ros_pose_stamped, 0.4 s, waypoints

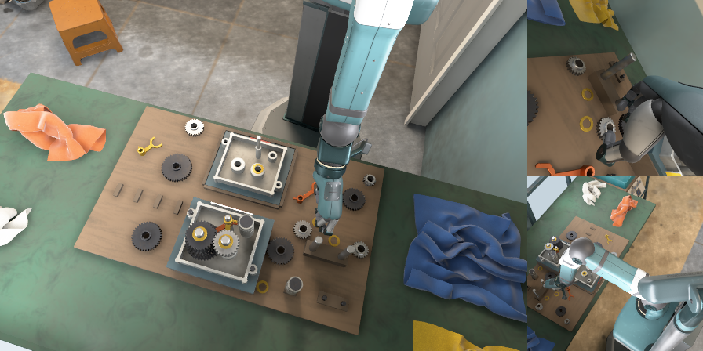R 580 130 81, 5 -15 -99, 90 43 -2, 24, tips 16 20 106, 16 74 107, 6 43 74. Base. Camera 864 81 858, -38 -13 -92, -38 93 3
pose: {position: {x: 0.5801, y: 0.1304, z: 0.0814}, orientation: {x: 0.533, y: 0.842, z: -0.049, w: 0.061}}
gripper: {position: 0.0241}
thumb: {thumb_x: 0.0161, thumb_y: 0.0199, thumb_z: 0.1062}
index: {index_x: 0.0164, index_y: 0.0745, index_z: 0.1073}
middle: {middle_x: 0.0064, middle_y: 0.0434, middle_z: 0.0742}
base: {forward: 0.0000, left: 0.0000, turn_left: 0.000}

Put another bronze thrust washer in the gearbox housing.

pose: {position: {x: 0.5793, y: 0.1375, z: 0.0127}, orientation: {x: 0.526, y: 0.847, z: -0.049, w: 0.062}}
gripper: {position: 0.0244}
thumb: {thumb_x: 0.0160, thumb_y: 0.0197, thumb_z: 0.1066}
index: {index_x: 0.0160, index_y: 0.0745, index_z: 0.1072}
middle: {middle_x: 0.0065, middle_y: 0.0435, middle_z: 0.0738}
